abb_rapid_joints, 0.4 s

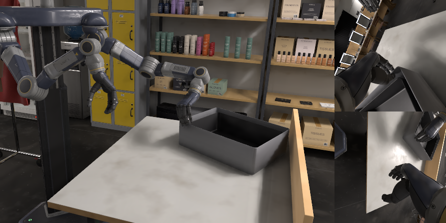R joints -23 60 -31 71 24 -105 -47, 494 102 233, 34 -44 -83, -1 88 -47, 62, tips 15 8 124, 21 85 125, 4 85 125, -12 86 122, -28 88 109. L joints 63 64 -54 37 92 -90 -114, 521 487 120, 27 -3 -96, -25 96 -10, 1, tips 16 -38 124, 22 -54 126, 2 -54 125, -12 -50 120, -28 -50 109. Torso joints 691. Camera 1714 -222 654, -84 43 -33, 45 89 3
T_ROB_R: MoveAbsJ [-23.3,60.4,-30.6,70.5,23.8,-105.1,-46.6], vmax, fine, tool0;
T_ROB_R: g_MoveTo 62.3;
T_ROB_R: Set_thumb [14.6,7.8,124.4];
T_ROB_R: Set_index [20.8,84.9,125.3];
T_ROB_R: Set_middle [3.7,85.3,125.5];
T_ROB_R: Set_ring [-12.3,85.8,121.5];
T_ROB_R: Set_little [-27.6,88.3,109.2];
T_ROB_L: MoveAbsJ [62.5,64.2,-54.4,37.1,92.0,-89.9,-114.1], vmax, fine, tool0;
T_ROB_L: g_MoveTo 0.7;
T_ROB_L: Set_thumb [16.3,-38.3,123.9];
T_ROB_L: Set_index [21.9,-54.4,126.4];
T_ROB_L: Set_middle [2.0,-53.8,125.4];
T_ROB_L: Set_ring [-12.0,-49.6,120.3];
T_ROB_L: Set_little [-27.8,-50.3,109.2];
Set_torso [690.8];

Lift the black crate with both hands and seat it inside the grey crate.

T_ROB_R: Set_thumb [14.7,7.8,124.5];
T_ROB_R: Set_index [20.7,85.1,125.3];
T_ROB_R: Set_middle [3.7,85.4,125.5];
T_ROB_R: Set_ring [-12.3,86.0,121.6];
T_ROB_R: Set_little [-27.5,88.3,109.2];
T_ROB_L: MoveAbsJ [62.5,64.2,-54.4,37.0,91.9,-89.9,-114.1], vmax, fine, tool0;
T_ROB_L: g_MoveTo 20.2;
T_ROB_L: Set_thumb [15.3,-29.1,123.9];
T_ROB_L: Set_index [20.8,-64.2,125.2];
T_ROB_L: Set_middle [2.1,-63.6,125.3];
T_ROB_L: Set_ring [-12.0,-61.5,121.3];
T_ROB_L: Set_little [-27.7,-65.8,109.2];
